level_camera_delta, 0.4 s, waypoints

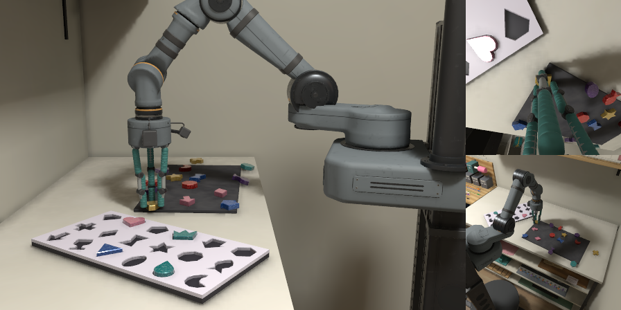R -195 348 1134, 0 100 0, -94 0 35, 31. Base. Camera 1197, 0 20 98, 100 0 0

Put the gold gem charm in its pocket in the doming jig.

R500478500500492500490 B500500500
